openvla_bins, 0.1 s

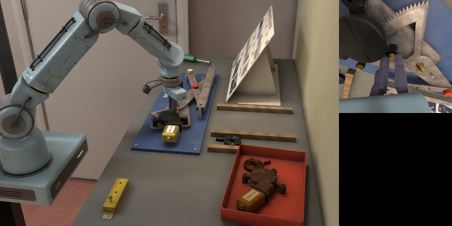R 9 -24 1525, 4 89 45, -50 -38 78, 12. Base. Camera 727, -4 -89 -46

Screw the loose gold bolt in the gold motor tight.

127 128 128 126 92 109 82 128 128 128
